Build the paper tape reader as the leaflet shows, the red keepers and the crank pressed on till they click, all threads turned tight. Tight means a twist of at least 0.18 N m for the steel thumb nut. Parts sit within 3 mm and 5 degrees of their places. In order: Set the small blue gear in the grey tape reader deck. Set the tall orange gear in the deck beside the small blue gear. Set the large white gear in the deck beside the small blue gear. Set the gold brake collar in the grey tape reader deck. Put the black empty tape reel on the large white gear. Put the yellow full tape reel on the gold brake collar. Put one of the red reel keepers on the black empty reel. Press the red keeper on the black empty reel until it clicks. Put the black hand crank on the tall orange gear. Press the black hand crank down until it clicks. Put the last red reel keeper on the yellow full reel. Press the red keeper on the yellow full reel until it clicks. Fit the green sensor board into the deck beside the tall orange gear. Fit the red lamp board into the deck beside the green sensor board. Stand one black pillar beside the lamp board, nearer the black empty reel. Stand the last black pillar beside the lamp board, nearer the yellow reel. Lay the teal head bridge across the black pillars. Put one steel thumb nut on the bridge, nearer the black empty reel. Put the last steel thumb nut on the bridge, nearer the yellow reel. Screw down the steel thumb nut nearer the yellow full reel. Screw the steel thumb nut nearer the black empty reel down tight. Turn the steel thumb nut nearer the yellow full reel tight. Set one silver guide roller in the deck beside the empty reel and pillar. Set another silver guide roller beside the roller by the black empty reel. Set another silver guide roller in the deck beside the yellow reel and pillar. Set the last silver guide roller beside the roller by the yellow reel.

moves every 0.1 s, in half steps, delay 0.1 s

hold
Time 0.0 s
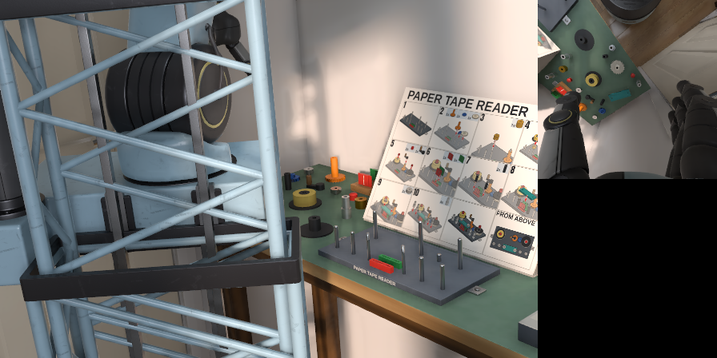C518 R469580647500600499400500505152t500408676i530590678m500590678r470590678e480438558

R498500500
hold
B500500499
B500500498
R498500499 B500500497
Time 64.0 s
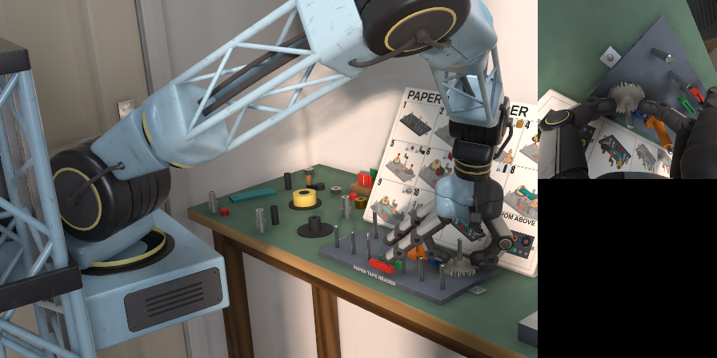C518 R573646551491598515403488519032t500471657i530625657m500527661r470625657e534517455

R488444519
R487442530
R480450536
R471462532e491478515
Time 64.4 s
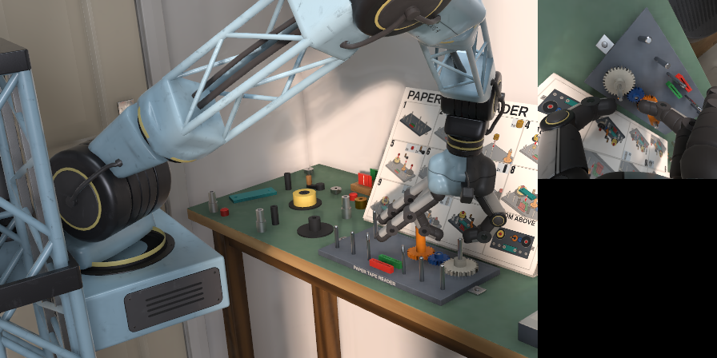C518 R571635556491598515403488519032t500471657i530625657m500527661r470625657e531511456

R476480518
hold
hold
hold
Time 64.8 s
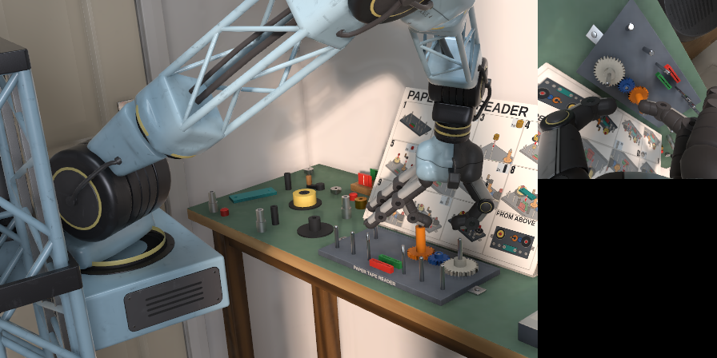C518 R567632559491598515403488519032t500471657i530625657m500527661r470625657e530508458

Rt500499501
Rt500493508m500507506
Rt500475518m500527517
Rt500452520m500549519
Rt500450512m500554510
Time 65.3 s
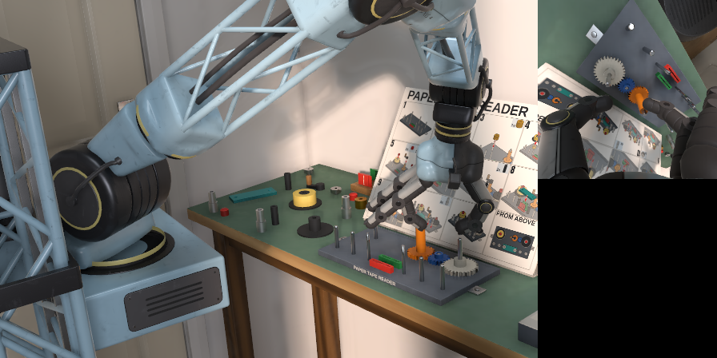C518 R567632559491598515403488519061t500458670i530625657m500543673r470625657e530508458

Rt500461503
Rt500477497m500519497
Rt500488497
hold
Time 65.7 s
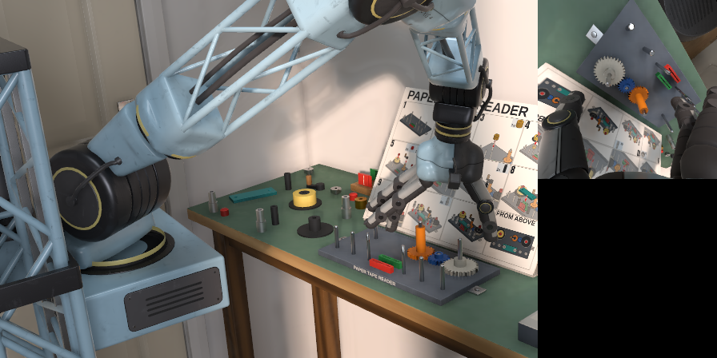C518 R567632559491598515403488519152t500411677i530625657m500589678r470625657e530508458

R498498500t500499499m500498500
R486494503498498500500t500504499m500494500
R473490507498496500500t500507500m500491500
R464486513496490501500t500510500m500490500
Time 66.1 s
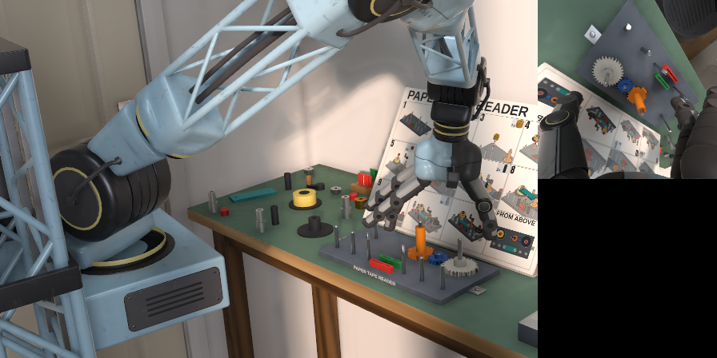C518 R566631560491598515402488518151t500412676i530625657m500586678r470625657e530507458

R463486518492484500500t500511500m500490500
R467488523490480501500t500509500m500489500
R468488527488480501500t500507500m500489500
R470488528488480501500t500506500m500489500
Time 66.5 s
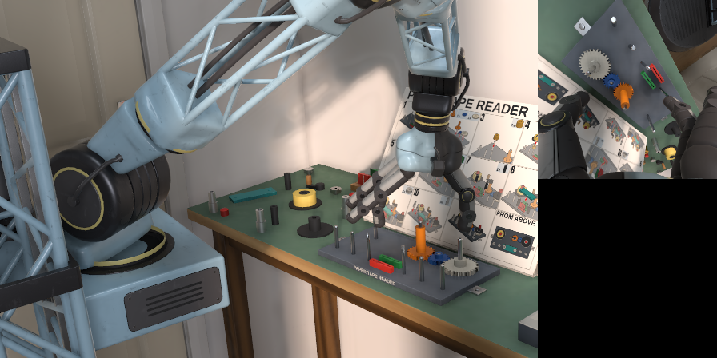C518 R558628563489599508401489508126t500423676i530625657m500573678r470625657e529504463

R472490530490478501500t500506499m500489500
R475492533490478501500t500507499m500489500e515504544
R475492533490480501500t500508499m500489500e516504546
R476492535489480499500t500508500m500488500e515500550
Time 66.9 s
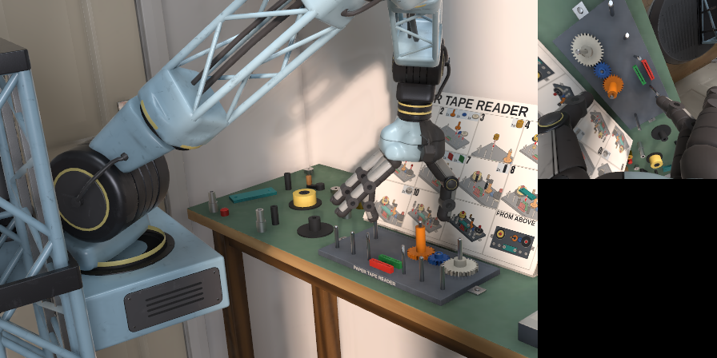C518 R553626569489599499401489494106t500430676i530625657m500559678r470625657e531503472

R476492537489480499500t500509500m500488500
R479492538489480499500t500509500m500488500
R481494538489480499500t500509500m500489500
R481494538489480497500t500509500m500489500
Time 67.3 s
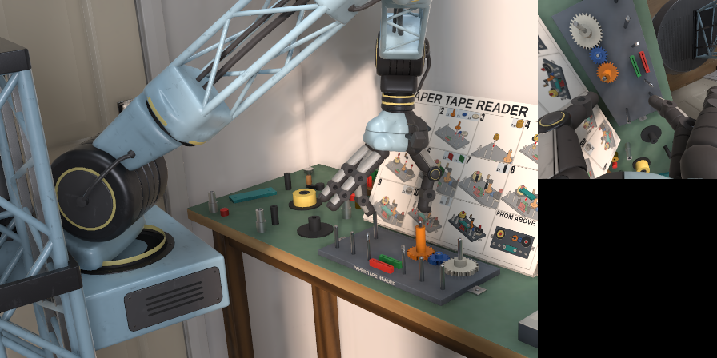C518 R548625577490599490403488480083t500439676i530625657m500546678r470625657e534503483

R481494538489478497500t500509500m500488500
R481496540491478496500t500509500m500488500
R483496539491480496500t500510500m500495500
R483496539491480496500t500511500m500496500
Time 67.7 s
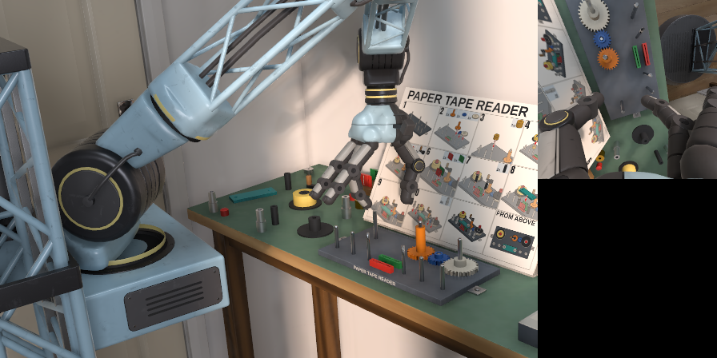C518 R545624585495598482406489467060t500449676i530625657m500532678r470625657e535502495

R484496541491480496500t500512500e506508556
R484498541490480494500t500512500e504510557
R486498541490480494500t500508500
R486498541490478494500t500502499i500497502m500494498r500497502
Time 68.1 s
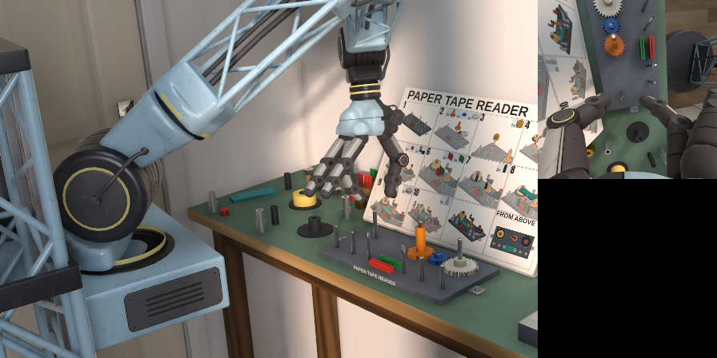C518 R542623593501597475412489454045t500462676i530625657m500530678r470625657e536504506

R487498540492478494500t500501500i500500499m500499500r500500499
R487500540492480494500t500504500i500501499r500501499
R487500540492480494500t500502500i500501499m500499500r500501499
R487500540492480492500t500503499i500497503m500497499r500497503
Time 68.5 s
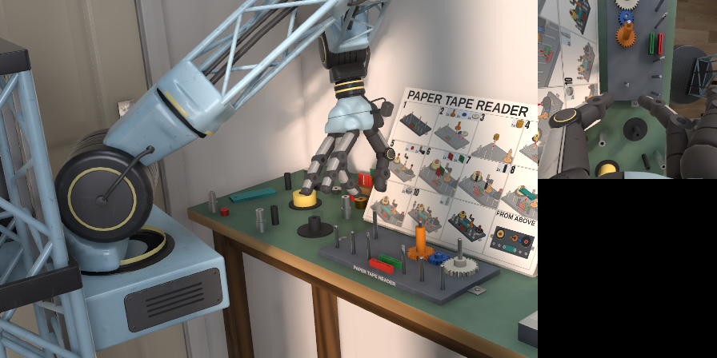C518 R539623601509595469419489442040t500465676i530625657m500528678r470625657e535505518

R489502540492480492500t500502500i500500501m500501500r500500501
R489502540492478492500t500503500e495512553
R490504542494478493500e496514550
R491504546494482493500i500501499r500501499e494514551
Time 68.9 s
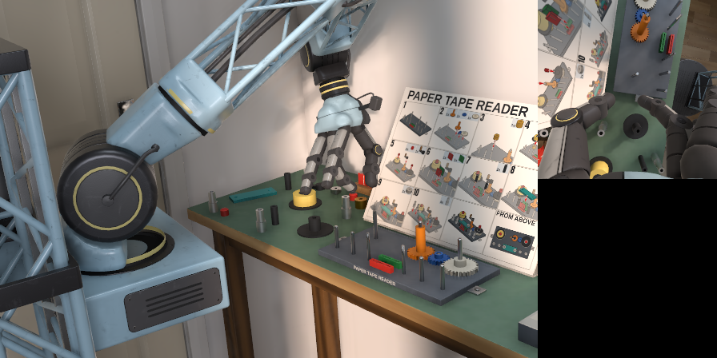C518 R537623609518592466428489431038t500467676i530624657m500528678r470624657e534506530

R490504552496486493500e493514555
R492508558
R495510563500496498500
R498516565
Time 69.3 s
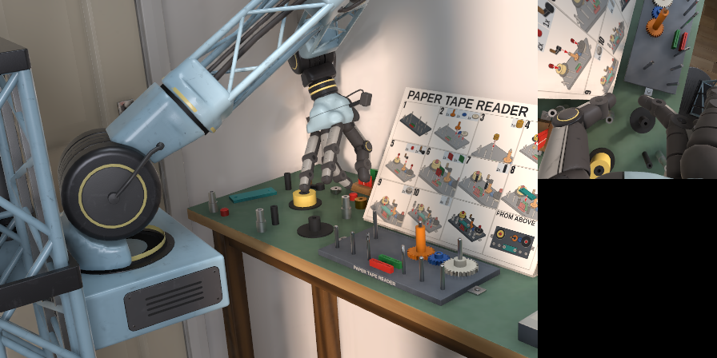C518 R536624620524591465434489426037t500469676i530625657m500529678r470625657e533510541

R500520566
R504522563e499540552
R505524563e500544549
R511530559
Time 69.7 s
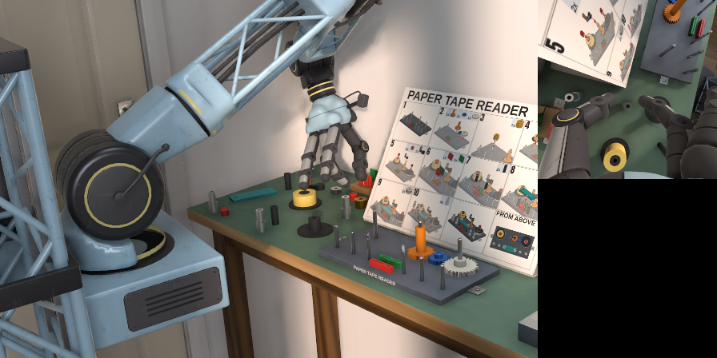C518 R536628634524591465434489426037t500469676i530625657m500529678r470625657e532517552

R516534554
R520538547
R520536538
R517534525
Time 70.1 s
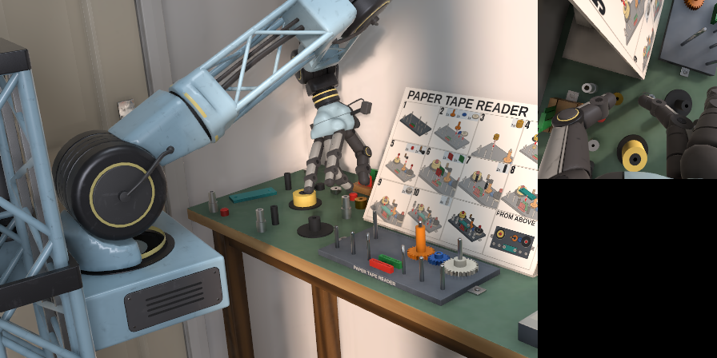C518 R539636644524590465434488426037t500469676i530625657m500529678r470625657e531526562

R512528514
R505516505
hold
hold
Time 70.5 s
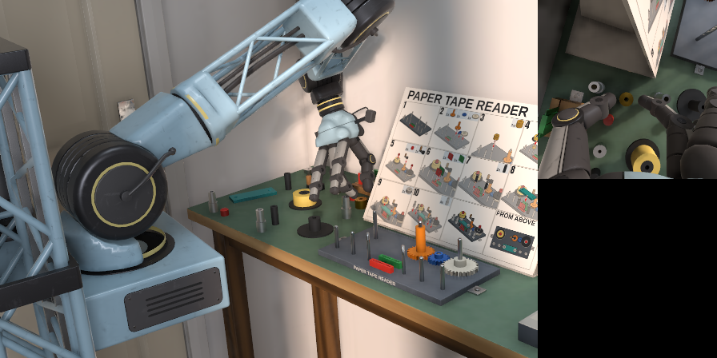C518 R541640647524591465434489426037t500469676i530625657m500529678r470625657e531531566

hold
R500514498
R497528497e508518500
R498532499
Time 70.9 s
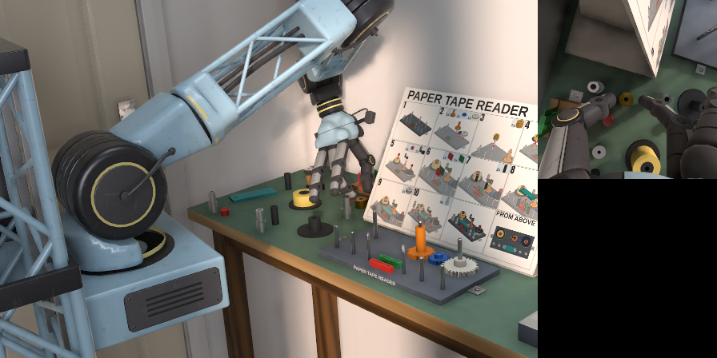C518 R541642647524591465434489426037t500469676i530625657m500529678r470625657e531531566

R500526500
R500514500
hold
hold
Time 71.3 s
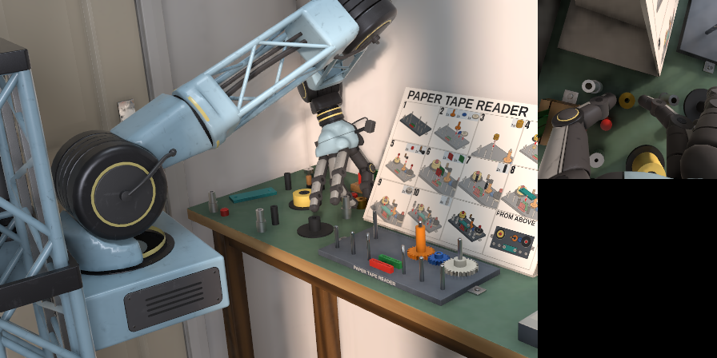C518 R541646647525591465434490426037t500469675i530625657m500529678r470625657e532534567

Rt500501500m500499500
Rt500504500m500495500
hold
Rm500495500
Rt500504500m500495500
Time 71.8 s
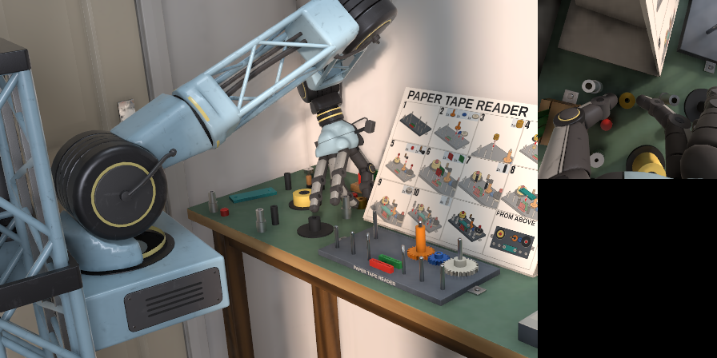C518 R541646647525591466434490426030t500471675i530625657m500525678r470625657e532534567

hold
Rt500504500
Rt500500501m500501500
Rt500501500i500499501m500496499r500499501
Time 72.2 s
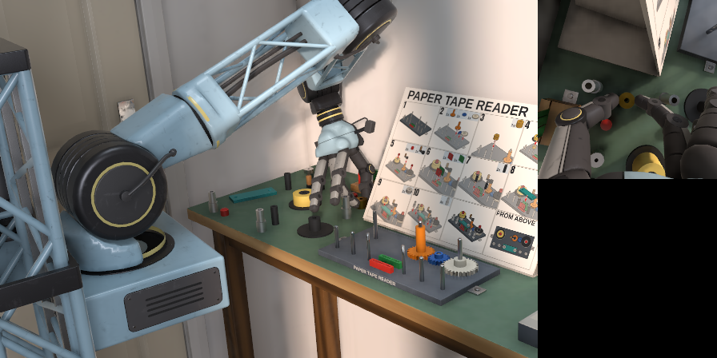C518 R541646647525591466434490426025t500474675i530625657m500522678r470625657e532534567

Rt500504499i500493506m500491497r500493506
Rt500506498m500487496
Rt500507498i500492506m500489496r500492506
Ri500492506r500492506
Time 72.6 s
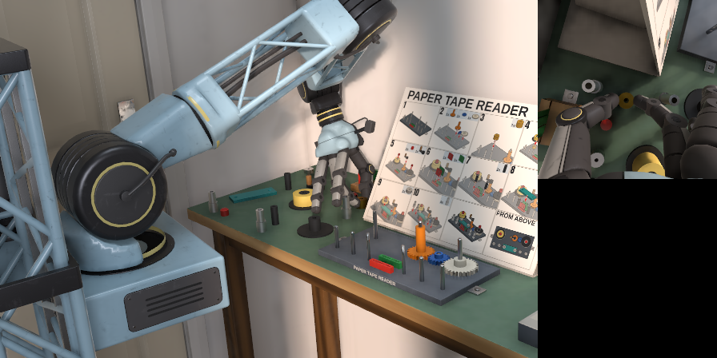C518 R541646647525591466434490426022t500474675i530619662m500520677r470619662e532534567

Rt500507498i500492506m500490497r500492506
Ri500492505r500492505
R500498498i500492505r500492505
R497480495i500492505r500492505
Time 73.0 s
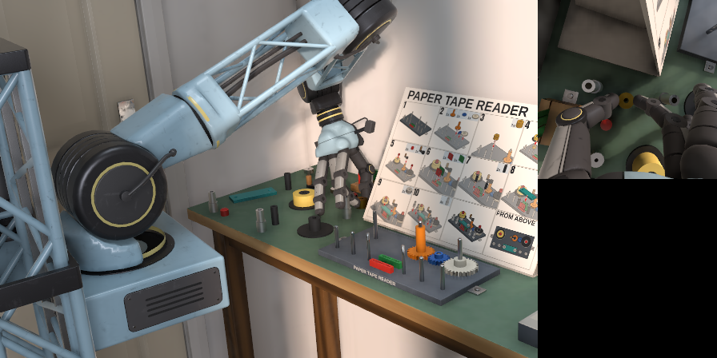C518 R541646647525591466434490426022t500474675i530609668m500519677r470609668e532534567

R495456487i500492505m500492497r500492505
R490430469t500506499i500492505m500493498r500492505e499450463
R485420450500502500500t500505499i500494503m500494499r500494503e501438446
R486424429500510500500t500506498m500493498e503432431
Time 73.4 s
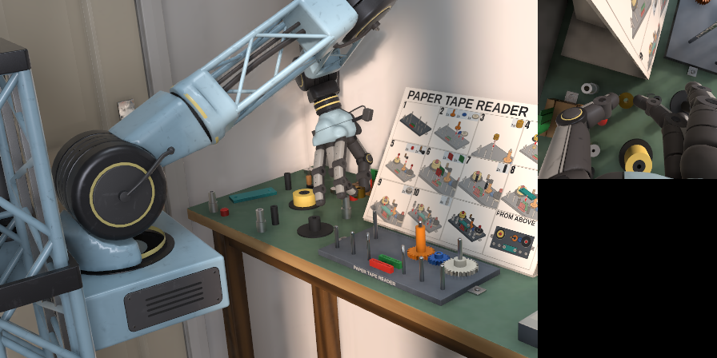C518 R539636643525591466434490425022t500474676i530600674m500520678r470600674e532528563

R489436414500520500500i500497501m500491497r500497501e502434425
R496456404500528500500t500507497i500497501m500490496r500497501e505442420
R501470397502534500500m500489496e504450418
R506480393502536500500t500508498i500498501m500489496r500498501e506456416
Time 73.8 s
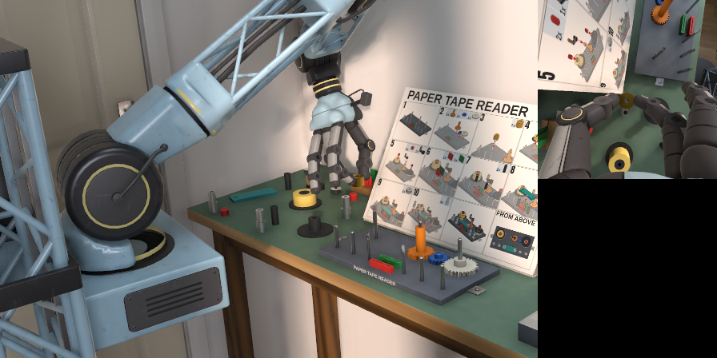C518 R538625625521591464424491435022t500474675i530596676m500520678r470596676e533515548

R508490391500536500500e504460417
R514498393500534500500e503466421
R516504401500532500500e502474425
R517510421500524500500e504486443
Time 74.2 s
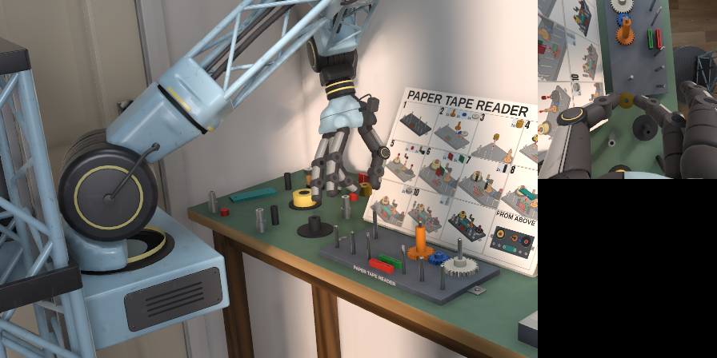C518 R539623604513591461411493455022t500475676i530595676m500520678r470595676e533506531

R514514449498514500500
R506512476498506500500
hold
hold
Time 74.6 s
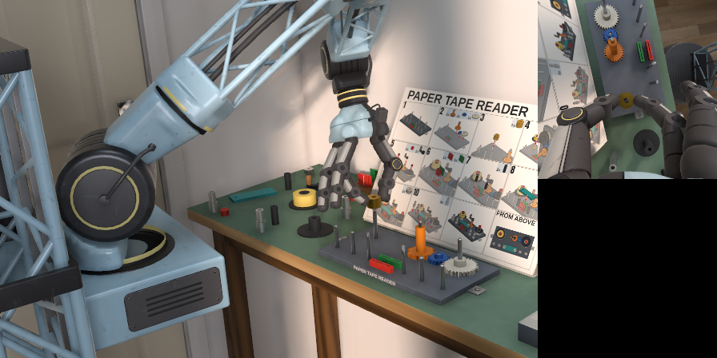C518 R541626594509591460407493463022t500475676i530595676m500520678r470595676e534504523

hold
R502504501497500503500
R503508503495500505500
R503510503
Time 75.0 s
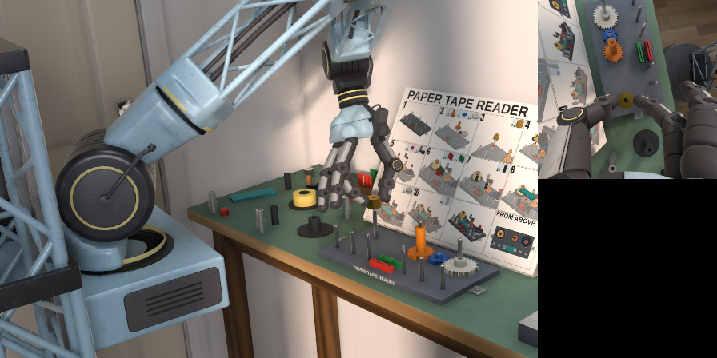C518 R541626594508591459407492464022t500475676i530595676m500520678r470595676e534505523

R502510501
R500510500
R500512500
R500518500
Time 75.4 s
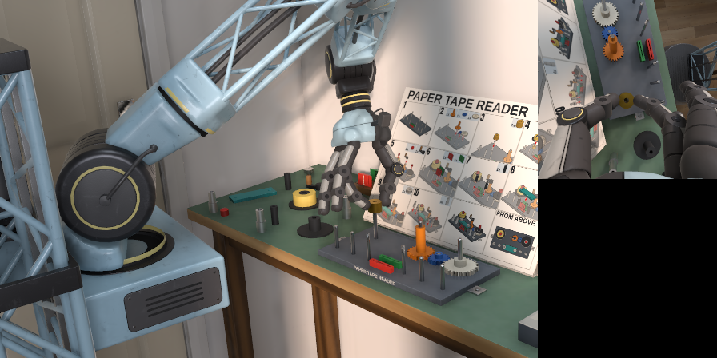C518 R542628595507591458407490464022t500475676i530595676m500520678r470595676e536507525

R500528498
R500546500
R498558500e520536514
R500550500
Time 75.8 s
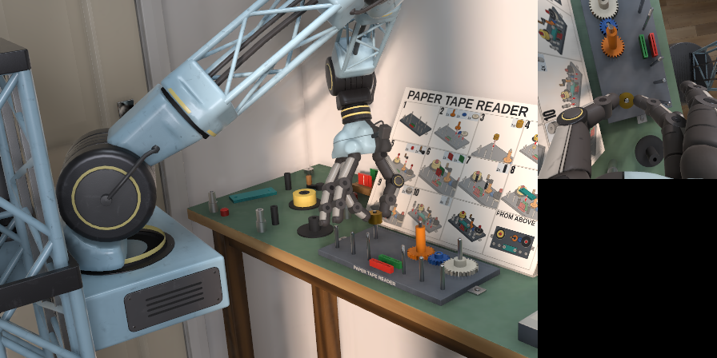C518 R542636595507590458407490464022t500475676i530595676m500520678r470595676e537510527

R500532498
R500514500
R500512500
R500508500
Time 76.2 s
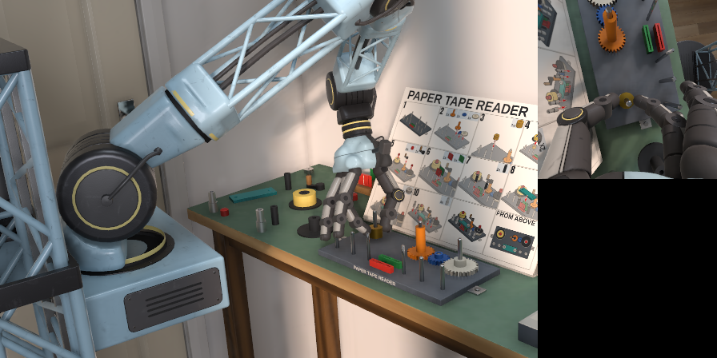C518 R542642595507590458407490464022t500475676i530595676m500520678r470595676e540515528

hold
hold
hold
Rt500506498m500492498
Rt500502499m500497499
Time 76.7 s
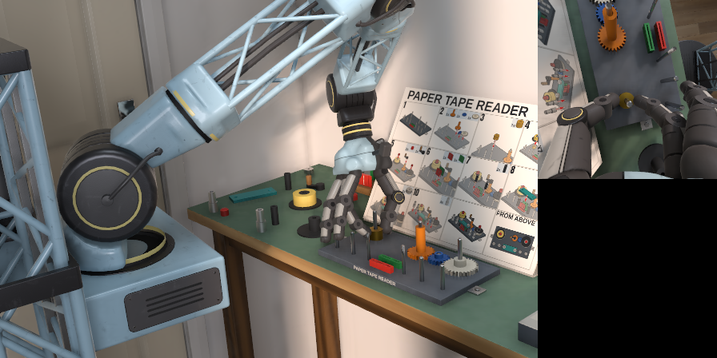C518 R542643595507590458407490464022t500475676i530595676m500520678r470595676e540515529

Rt500499500m500501500
hold
Rt500499500
Rt500499500m500501500
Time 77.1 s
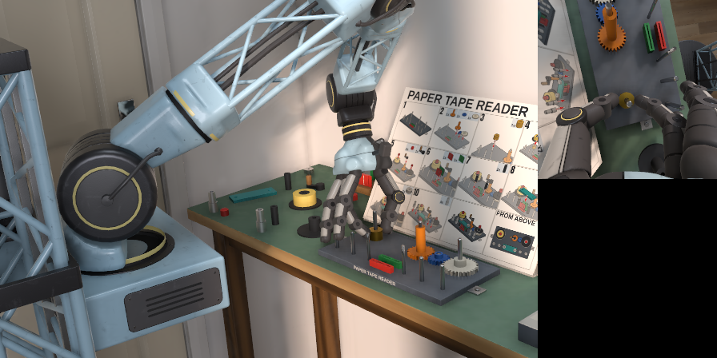C518 R542643595507590458407490464025t500474676i530595676m500522678r470595676e540515529

Rt500497500m500503500
Rt500493500i500510495m500508500r500510495
Rt500494500i500519490r500519490
Rt500497500i500520488m500505500r500520488
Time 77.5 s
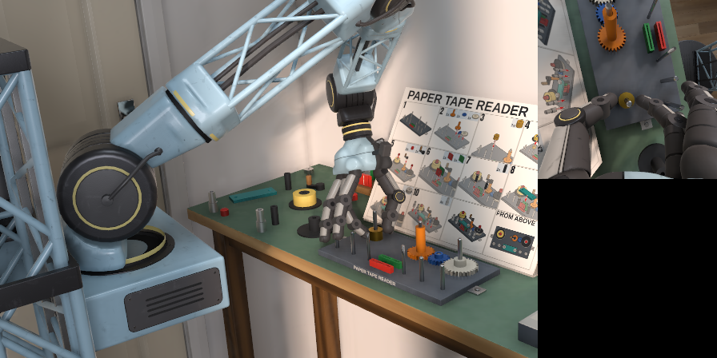C518 R542643595507590458407490464033t500470676i530599674m500526678r470599674e540515529

Ri500515489r500515489
Rt500501500i500511491r500511491
Ri500512490r500512490
hold
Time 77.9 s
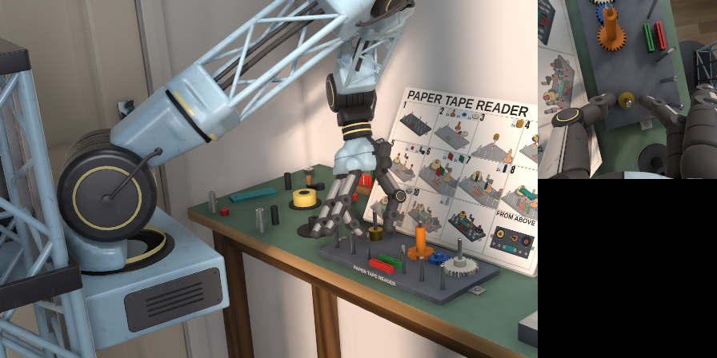C518 R542643595507590458407490464038t500468676i530616664m500529678r470616664e540515529

Ri500505496r500505496
Ri500504496r500504497
Ri500502498r500502498
R498496500t500501500m500498500
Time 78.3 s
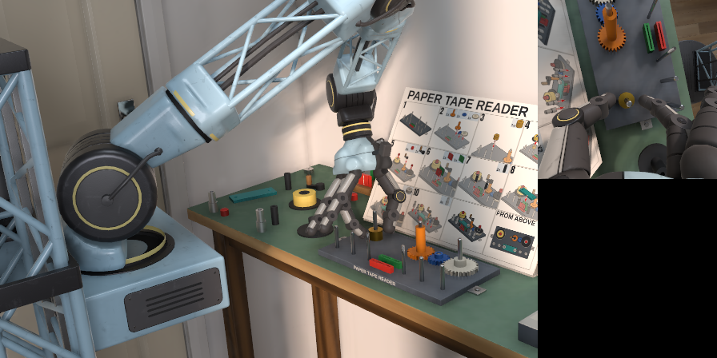C518 R542643595507590458407490464038t500468676i530623658m500529678r470624658e540515529

R494482510504500501500m500499500r500501499
R487466524511498501500r500503497
R467464539521498503500r500503497e492478475
R443472552530498505500e495480470
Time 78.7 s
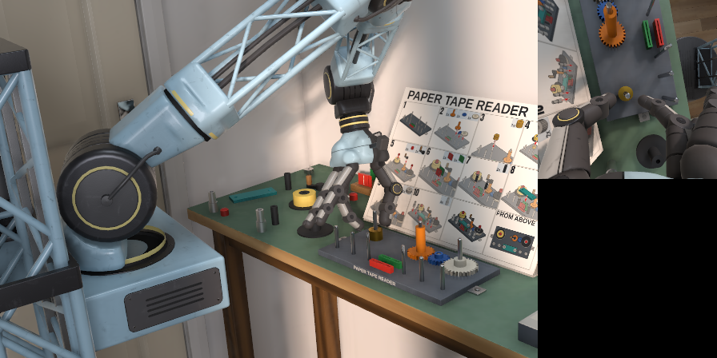C518 R540638598507592463408492462036t500469676i530624657m500528678r470623659e539513528

R427482555533500508500r500503497e497484470
R419488555535500508500e496486474
R419494554535500508500e498492476
R421498547533498506500e501494481
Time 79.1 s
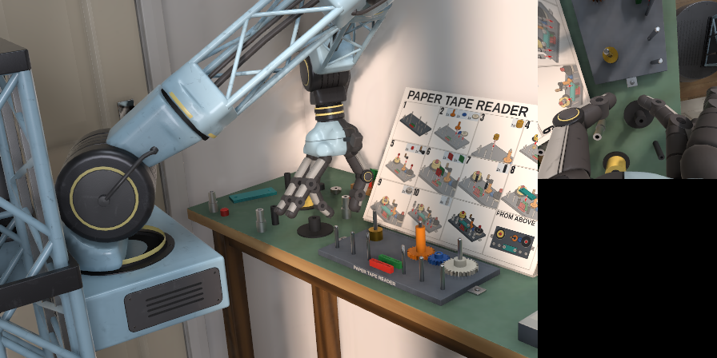C518 R525635610503599485408497461036t500469676i530624657m500528678r470622659e538509523

R435508537524500506500
R453516526516500504500
R477514514
hold
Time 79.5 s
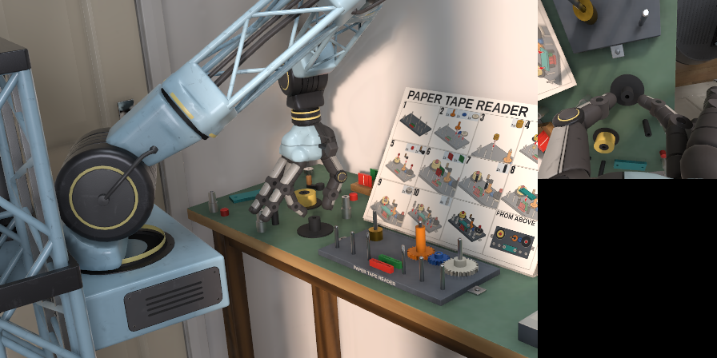C518 R513637617501600499408501460036t500469676i530624657m500528678r470622659e538509522

R500500500502500501500
hold
hold
R501518504
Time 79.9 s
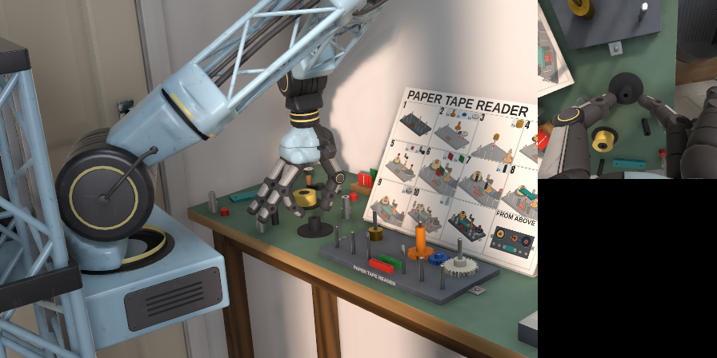C518 R513637617500600500408500460036t500469676i530624657m500528678r470622659e538509522

R503536505
R503542505
R500532502
R500518498500500500500
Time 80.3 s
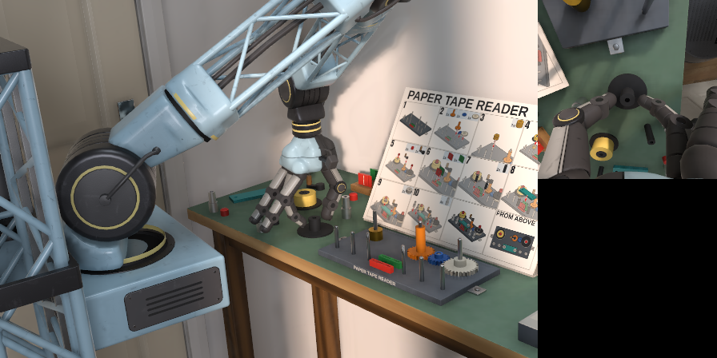C518 R513644618500600500408500460036t500469676i530624657m500528678r470622659e539512525

hold
hold
Rt500502500m500498500r500502498
Rt500505500m500494500
hold
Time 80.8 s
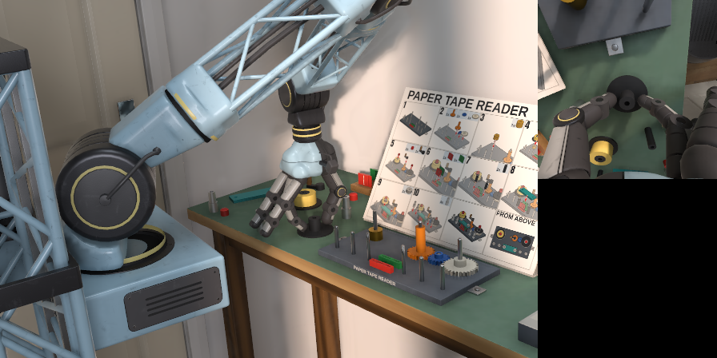C518 R513646618500600500408500460035t500470676i530624657m500528678r470622660e540513526

Rt500505500m500494500r500503497
Rt500505500m500495500
Rt500501500m500499500
Rt500504499i500498501m500494498r500503498
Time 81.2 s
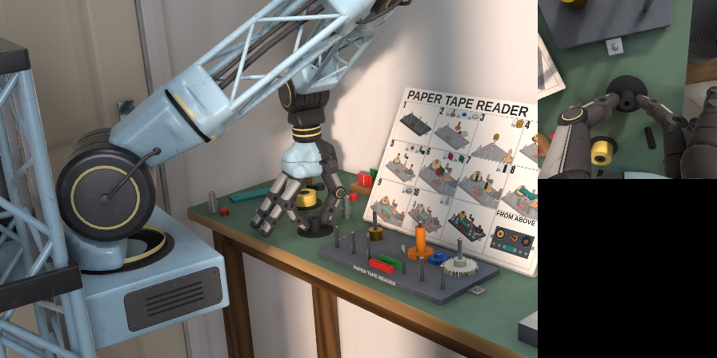C518 R513645618500600500408500460023t500475676i530624657m500521678r470621660e540513526

Rt500507498i500493506m500488496r500499501
Rt500509497i500493506m500485494r500494504
Rt500509497i500492506r500492506
Rt500510497i500492506m500486495r500492506
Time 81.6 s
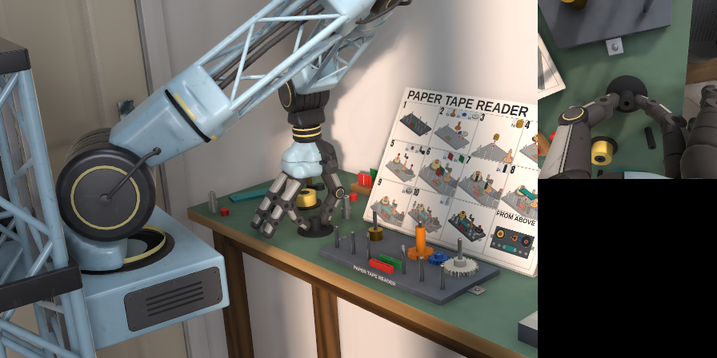C518 R513645618500600500408500460020t500476676i530619662m500519678r470618663e540513526

Ri500492506r500492505
Ri500492505r500492505
R502496500i500492505r500492505
R505478495i500492505r500492505
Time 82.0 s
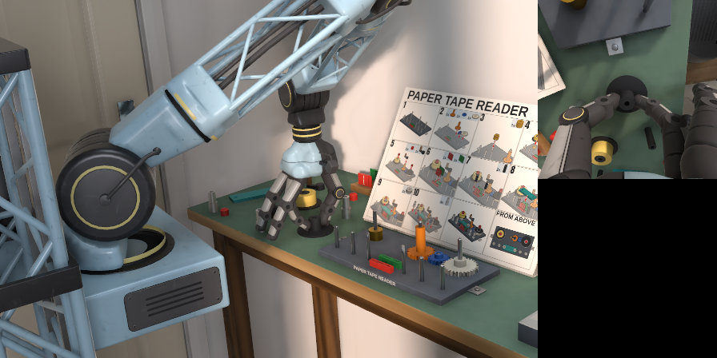C518 R513645618500600500408500460019t500477676i530609669m500519678r470608669e540513526

R513456486i500492505r500492505e495482464
R527438468500504500500i500492504r500492504
R545432451500510500500
R559434440500514500500
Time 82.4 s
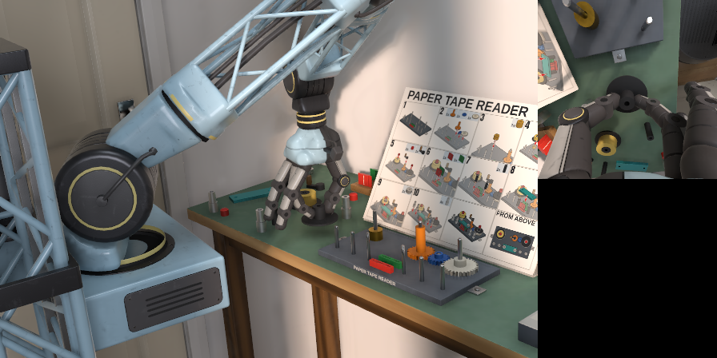C518 R517636614500600500408500462019t500477676i530599674m500519678r470599674e538509519

R564442434500516500500i500496501r500496501e483466409
R569454429498518500500e484476411
R572462426498520500500e482478414
R574468424500520500500e479480419
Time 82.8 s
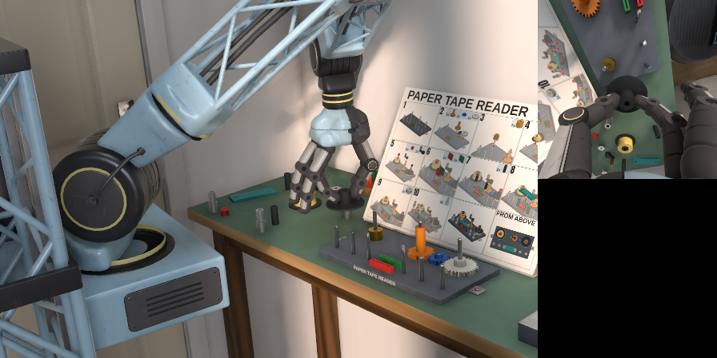C518 R530625600500600500404500473019t500477676i530594676m500519678r470594676e535502501

R574474424500520500500e480484422
R575482421500518500500e480490429
R575486421498518500500e481494433
R575490419498518499500e482498436
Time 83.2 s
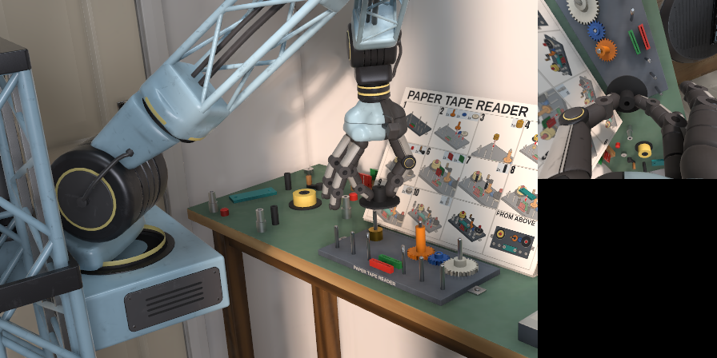C518 R546620584500600501401500486019t500477676i530594676m500519678r470594676e531499484

R575496419500520498500
R573502420500520498500
R573506420500518498500
R568514419498516499500e494512450
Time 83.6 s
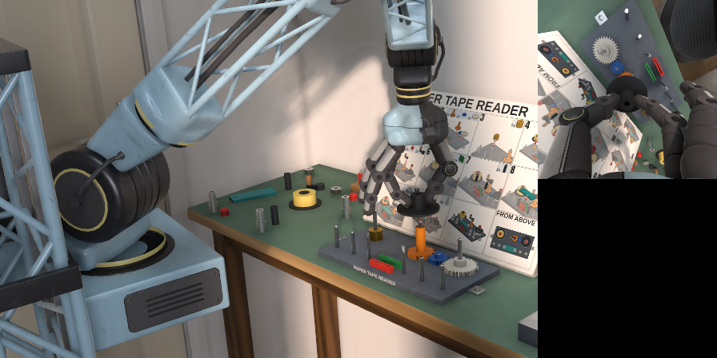C518 R561619567500600501400500500019t500477676i530594676m500519678r470594676e527499471

R563522422498514500500
R548526438
R531526459500504498500
R512516481
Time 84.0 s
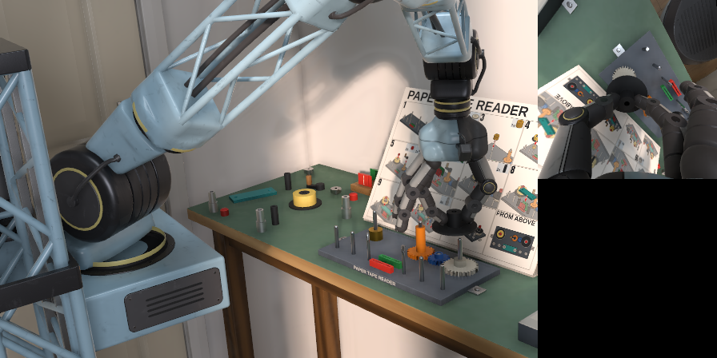C518 R572624553500600500400500508019t500477676i530594676m500519678r470594676e527502462

hold
hold
R500500502
hold
